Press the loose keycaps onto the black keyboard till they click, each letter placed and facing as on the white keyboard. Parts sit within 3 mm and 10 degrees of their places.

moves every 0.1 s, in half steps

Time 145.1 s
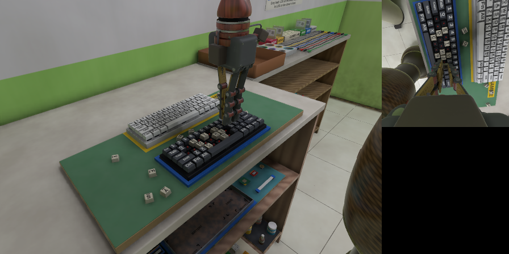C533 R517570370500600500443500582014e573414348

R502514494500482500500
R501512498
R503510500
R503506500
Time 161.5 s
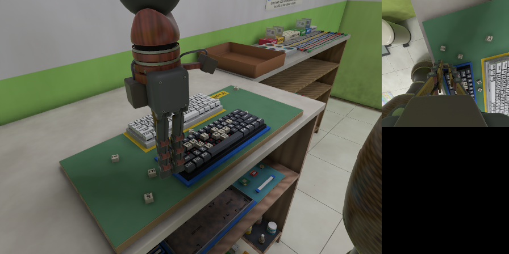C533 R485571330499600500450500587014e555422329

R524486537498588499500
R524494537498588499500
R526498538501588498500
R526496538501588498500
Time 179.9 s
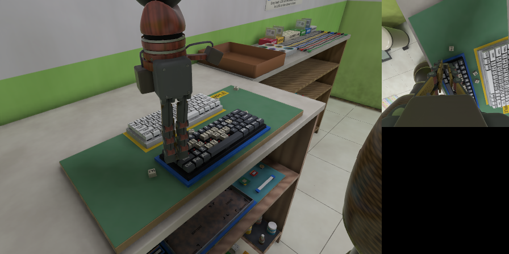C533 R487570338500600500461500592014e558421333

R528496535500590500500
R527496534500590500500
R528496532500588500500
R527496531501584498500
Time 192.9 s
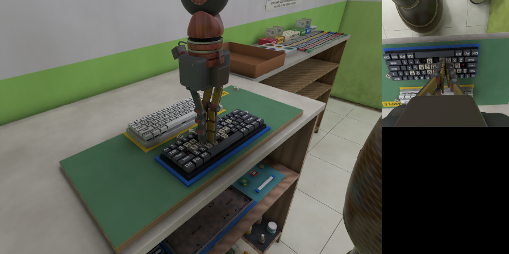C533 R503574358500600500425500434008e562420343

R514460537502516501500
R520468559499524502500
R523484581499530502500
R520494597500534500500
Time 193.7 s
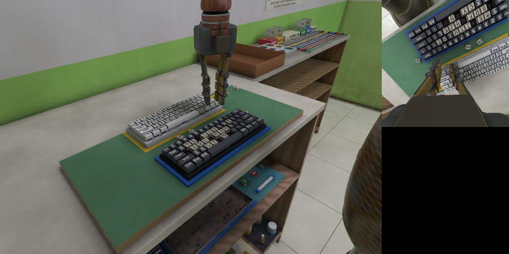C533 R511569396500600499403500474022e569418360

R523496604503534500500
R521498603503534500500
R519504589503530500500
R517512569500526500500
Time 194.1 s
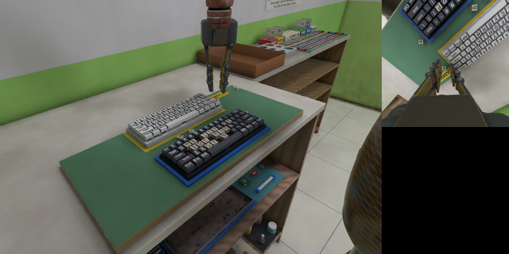C533 R515570417500600499400500498022e571422371

R511528541500518500500
R507542521503510500500
R502536507
R503522500
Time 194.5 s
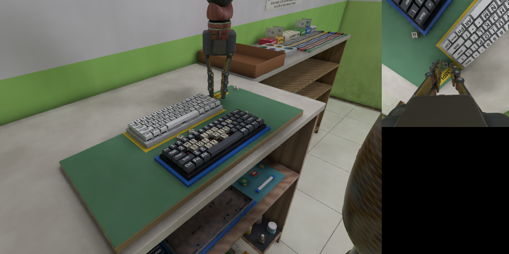C533 R516578421500600500400500505022e568428377

R503512500
R503508500
R502504501
R501502498
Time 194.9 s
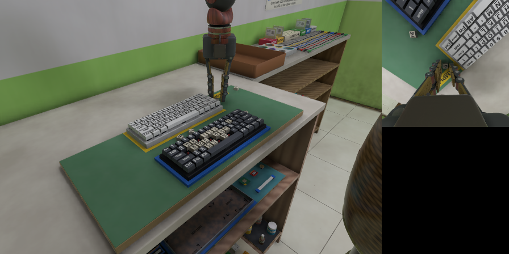C533 R516581421500600500400500504022e567429378

R501500498
R503498500
hold
hold
R503496500500502500491
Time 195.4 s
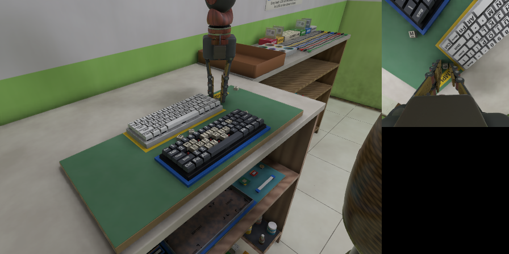C533 R516581421500600500400500505022e567429378

hold
hold
hold
hold
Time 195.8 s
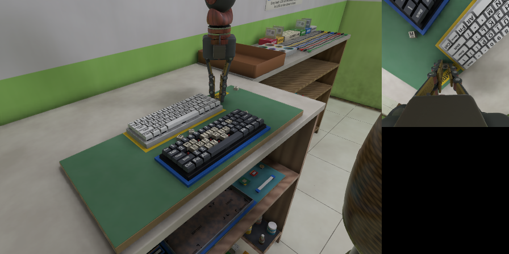C533 R516581421500600500400500505014e567429378

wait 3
R501488498
R501476498
R504456498
R504442495
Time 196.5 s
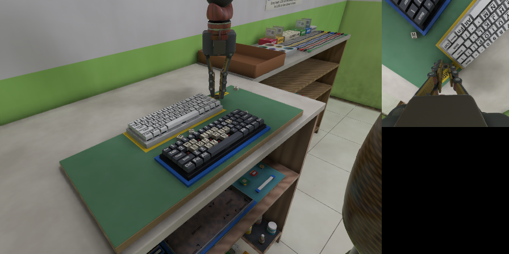C533 R516578421500600500400500505014e569426376

R502450481500508500500
R501470463500516500500
R497486436500524500500
R494494414498532499500
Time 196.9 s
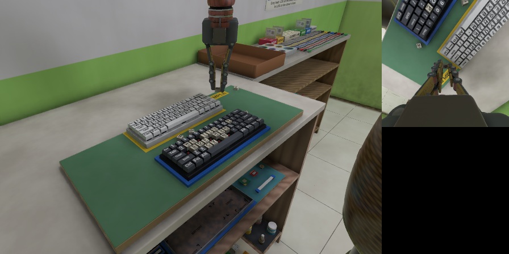C533 R516569413500600501401500516014e572421370

R495498399498536499500
R494498394499536502500
R495496392499536502500
R495496392499536502500
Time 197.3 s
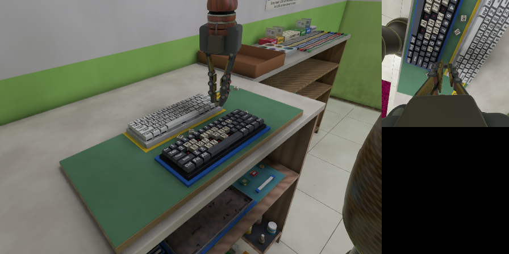C533 R514569390500600501410499543014e571417358

R494498391497536500500
R494498394497536500500
R495498402497534500500
R495498415497532500500
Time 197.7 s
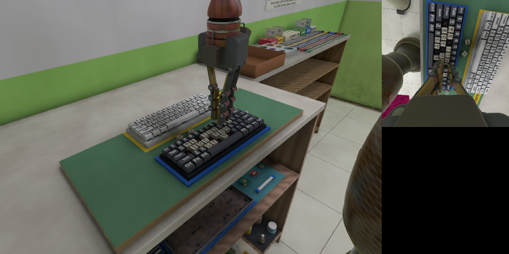C533 R512569368500600501424499565014e571414347

R497504442497524500500
R499512466498514499500
R501516486500506500500
R501512496499502502500
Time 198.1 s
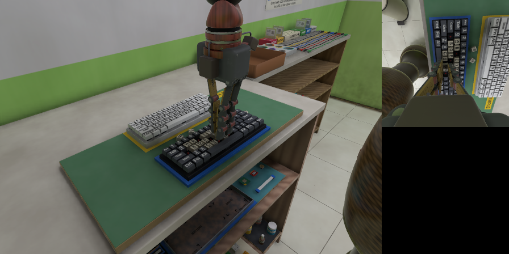C533 R511571359500600501433500574014e569415343

R503508500
R503506500
R504506498
R503504500
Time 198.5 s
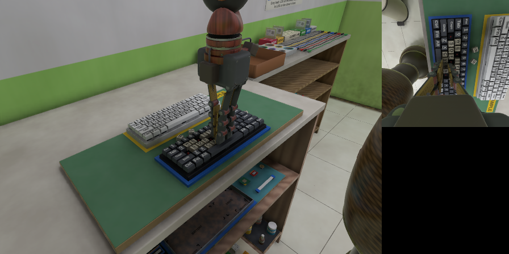C533 R511574359500600500433500574014e567417343

hold
R503498500
hold
hold
R503498500500500500503
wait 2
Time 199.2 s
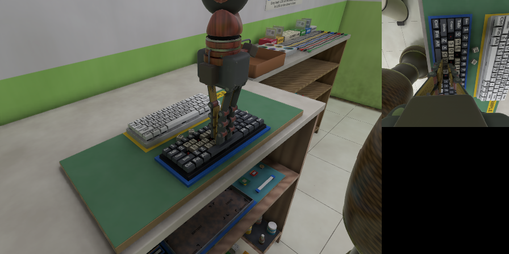C533 R511575359500600500433500574014e567417344

hold
hold
hold
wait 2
R504494498500500500483
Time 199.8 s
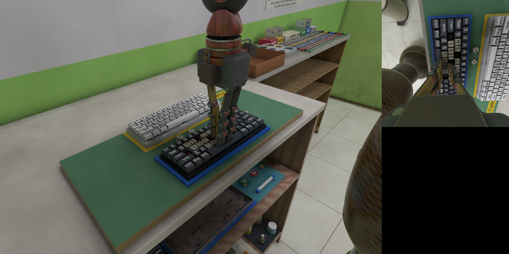C533 R511575359500600500433500574017e567417344

R504492498
hold
R501496498
hold
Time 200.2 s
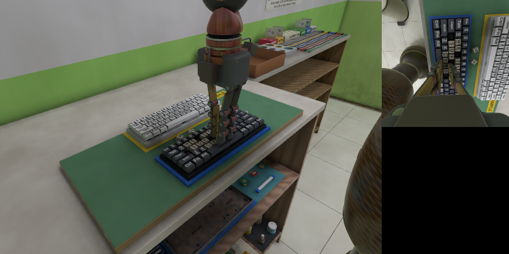C533 R511574359500600500433500574017e567417343

hold
hold
hold
hold
hold
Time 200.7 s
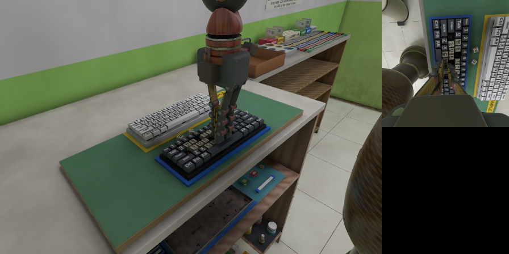C533 R511574359500600500433500574006e567417343

hold
hold
R503508500
R503520500
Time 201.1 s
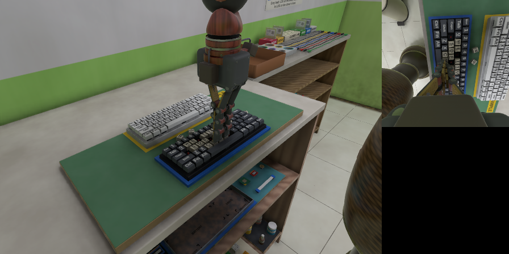C533 R511575359500600500433500574000e567417344

R503524500
R503530500
R503532500
hold
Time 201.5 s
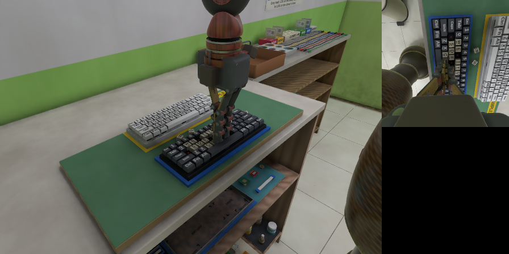C533 R511575359500600500433500574000e565418344

R503534500
hold
hold
R503524500500500500516
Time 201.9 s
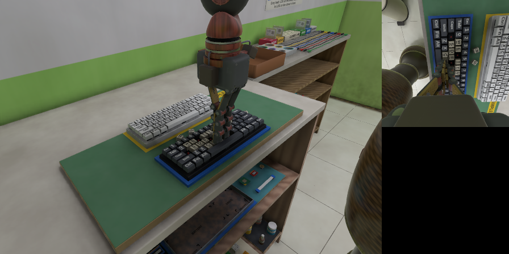C533 R511575359500600500433500574000e565418344

R503512500
R503490502
R505466507
R512458524500496503500
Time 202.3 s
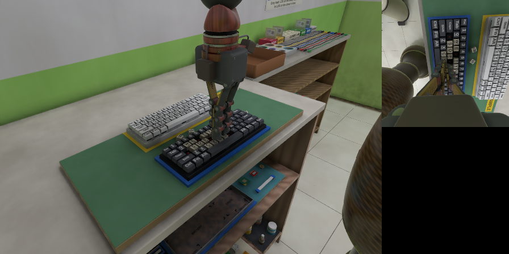C533 R511572360501600500433501574005e568416344

R521468544500492503500
R527484569502490501500
R528494591500488500500
R528498601500488500500
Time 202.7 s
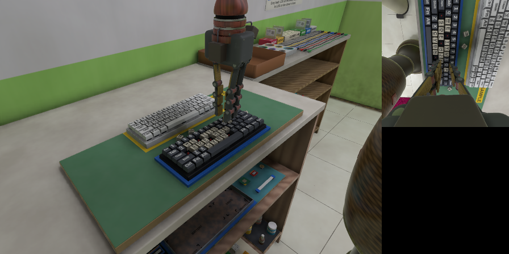C533 R516569377500600499427500568022e573414350

R530498602503488500500
R532496601503488500500
R532496601503488500500
R532498601503488500500
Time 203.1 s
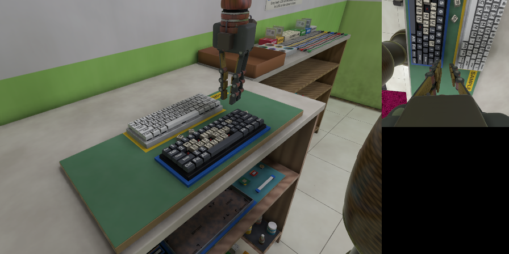C533 R523569399500600499421500561022e576416361

R532498601503486500500
R532496601501486498500
R531496603501488498500
R531496603503488500500
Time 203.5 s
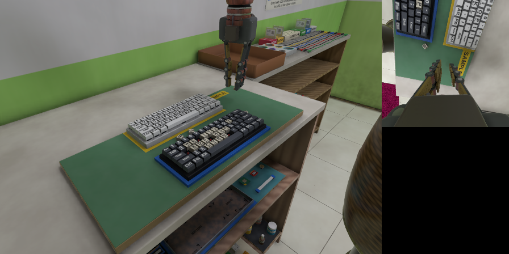C533 R529569422500600499415501553022e578419373

R531498600503488500500
R528504591503488500500
R524512580503488500500
R518530555502492501500
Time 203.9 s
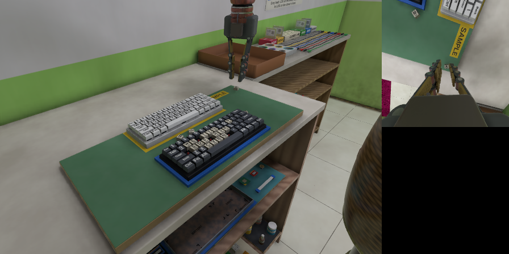C533 R534571439500600499411500546022e580424384

R511540531502494501500
R506536512
R502522501
R501512498
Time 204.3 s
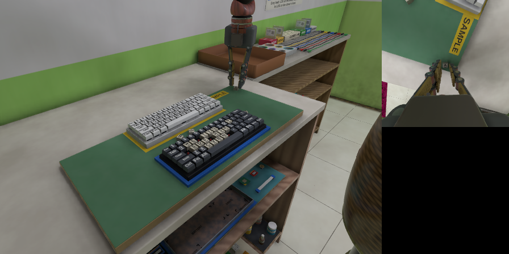C533 R535579443500600500410500544022e579429389

R503508500
R503506500
R503504500
R501502498
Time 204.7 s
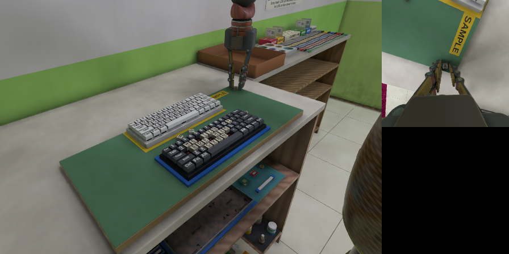C533 R536581444500600500410500544022e578431390

hold
hold
hold
R503496500500500500491
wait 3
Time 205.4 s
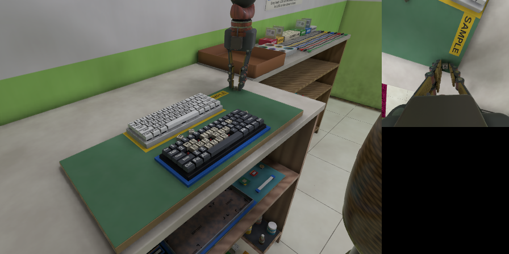C533 R535581444500600500410500544022e578431390

hold
hold
hold
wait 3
R501488493500504500500
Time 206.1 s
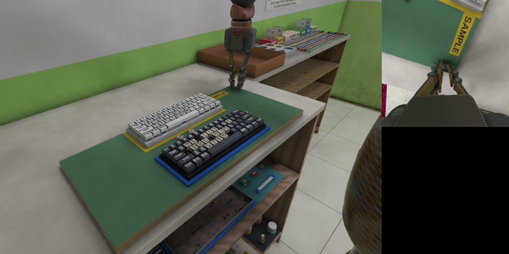C533 R535581444500600500410500544014e578431390

R497476485500512500500
R487456465500526500500
R478442444500538500500
R469450423500548500500
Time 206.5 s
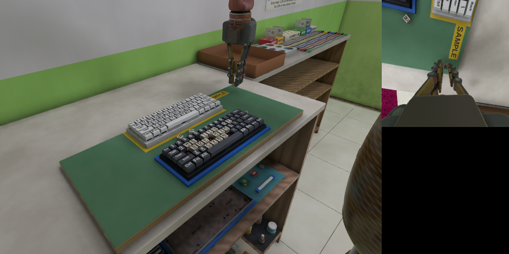C533 R532573436500600500420500560014e578424382

R463468408500554500500
R460486402497556500500
R457494403497556500500
R458498401497556500500
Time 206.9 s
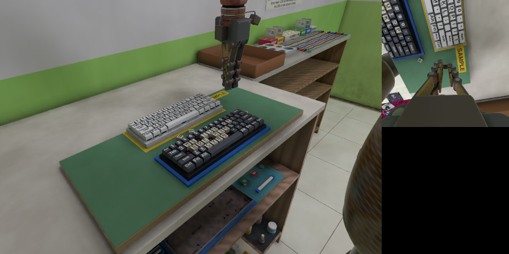C533 R524569418500600501446500584014e575419371

R459498400499554502500
R461498401499554502500
R461498401497556500500
R458498401497556500500
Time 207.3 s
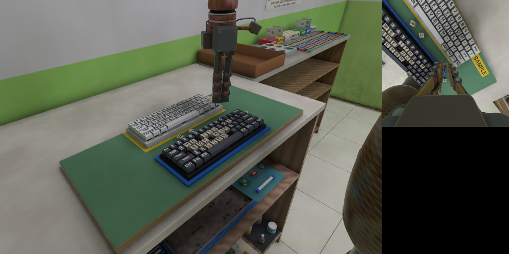C533 R514569394500600501491499600014e571418360

R457498403499556502500
R458498401499556502500
R459496400499554502500
R458496401499554502500
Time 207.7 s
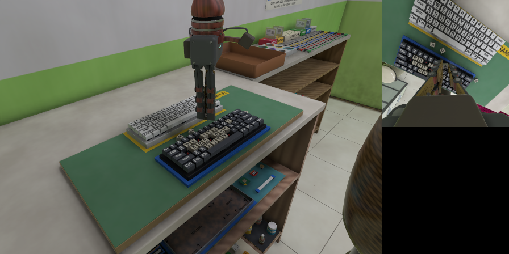C533 R504569372500600501532499595014e566417349

R460498402497556500500
R463498410497554500500
R466498423498548503500
R476506446498536503500
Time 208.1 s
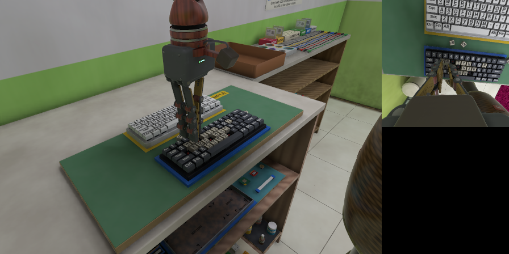C533 R495569353500600501566499575014e562418340

R489514469497524500500
R497514488497512500500
R500512497
R503510500
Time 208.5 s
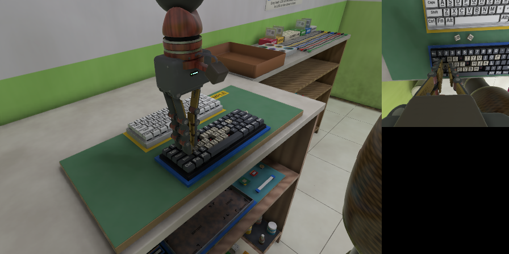C533 R494573349500600500575500567014e559421338

R503508500
R501504498
R503502500
R503500500
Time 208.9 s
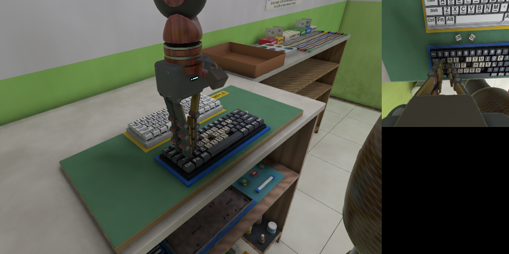C533 R494575348500600500574500567014e558422338

hold
hold
R503498500500500500503
hold
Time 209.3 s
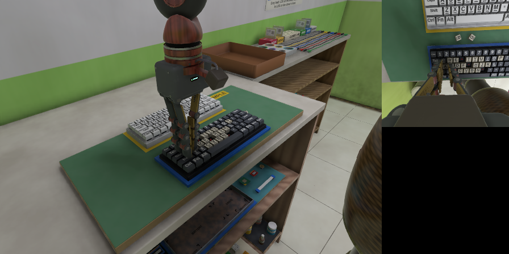C533 R494575349500600500574500567014e558422338

hold
hold
hold
hold
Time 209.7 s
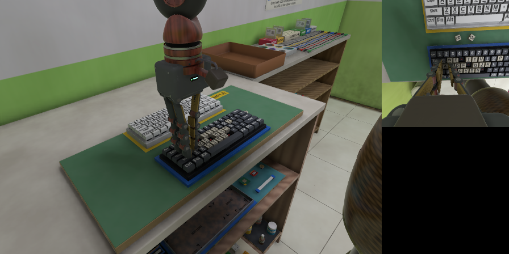C533 R494575349500600500574500567017e558422339

hold
hold
R503494500500500500483
R503492500
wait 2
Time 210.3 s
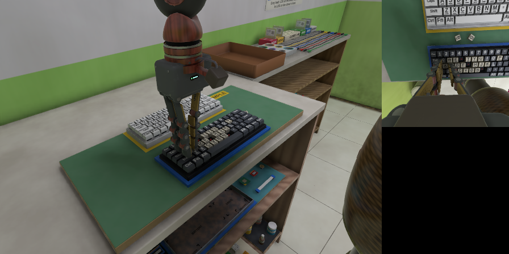C533 R494574349500600500574500567016e558422338

hold
hold
hold
hold
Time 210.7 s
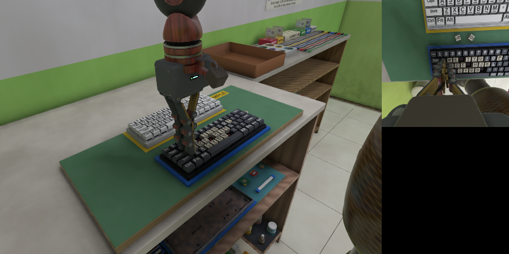C533 R494574349500600500574500567000e558422338

hold
hold
R503508500
R503518500
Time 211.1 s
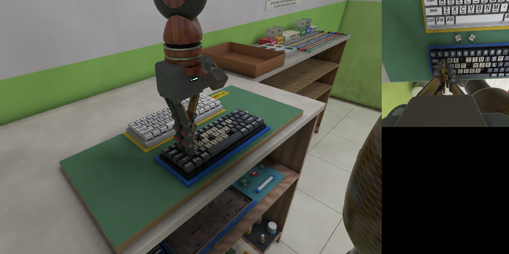C533 R494575349500600500574500567000e558422339

R503524500
R503528500
R503532500
hold
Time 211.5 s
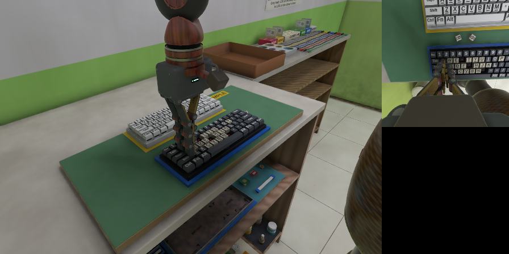C533 R494575349499600499574501567000e557423339

hold
R503524500501500498516
R503512500
R504490501501504498500
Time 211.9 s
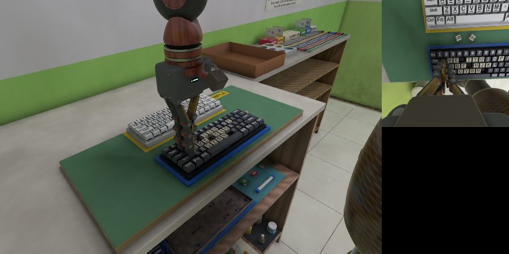C533 R493575349500600500575500567001e557423339

R508466506500510500500
R519460518502530501500
R535466530502550501500
R549484548500570500500
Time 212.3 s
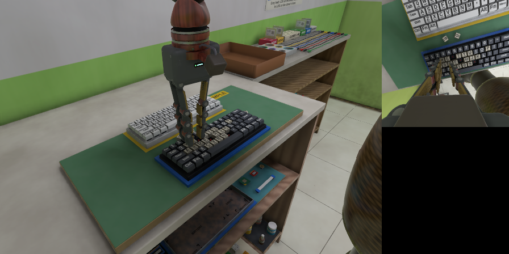C533 R497570352500600500587500549022e563418340

R555494563500584500500
R560498570500588500500
R563498569500588500500
R564496571500588500500
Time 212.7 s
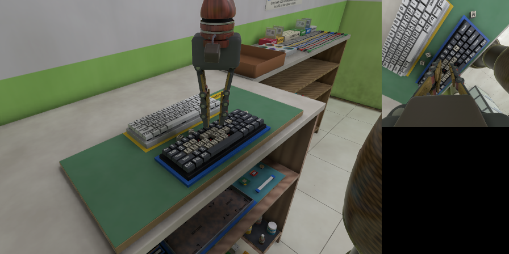C533 R511569369499600499597500478022e569415347

R564496571501588498500
R564496571501588498500
R561498571501588498500
R561498571501588498500
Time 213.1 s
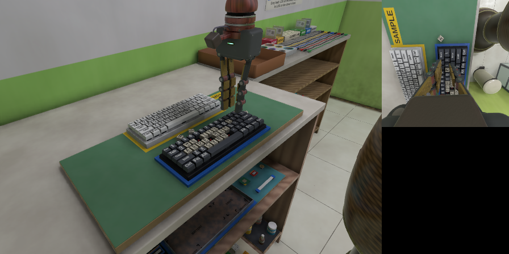C533 R524569385500600499562500422022e576414354

R560498570501588498500
R554502560501582498500
R544510547501570498500
R529526528501548498500
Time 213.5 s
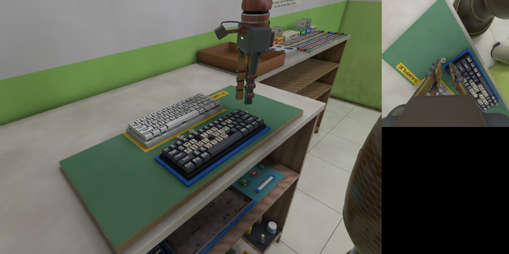C533 R534571397499600499509499400022e581414361

R515538514503526500500
R505532504503510500500
R503518500
R503506500
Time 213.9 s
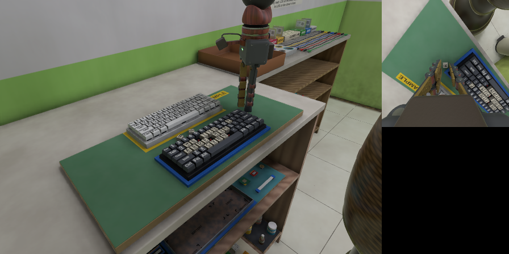C533 R535578398500600500502500400022e578418365

hold
hold
hold
R501502498500502500500
R501508498500504500500
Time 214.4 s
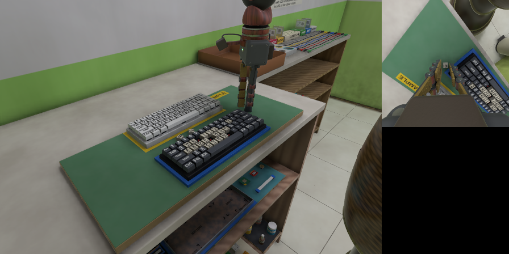C533 R535578398500600500502500400022e578418365

R503512500500504500500
R503510500
R503506500
hold
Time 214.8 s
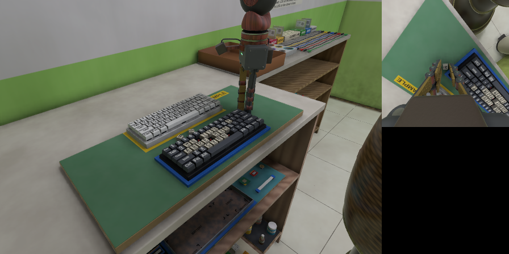C533 R535581398500600500500500400022e577420366

hold
R503500500500500500491
hold
hold
hold
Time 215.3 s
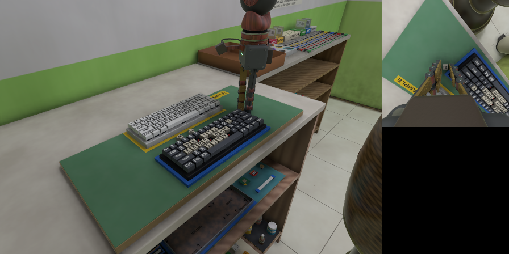C533 R535581398500600500500500400022e576420366

hold
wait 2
R503498500
hold
hold
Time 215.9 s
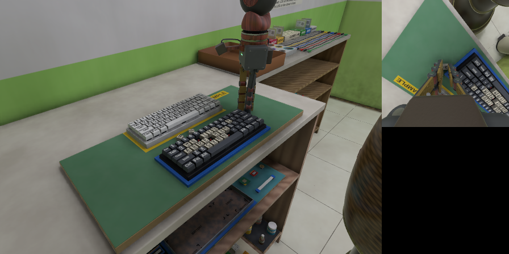C533 R535581398500600500499500400014e576420366

R503488500
R503476500
R503456500
R502444497500494500500
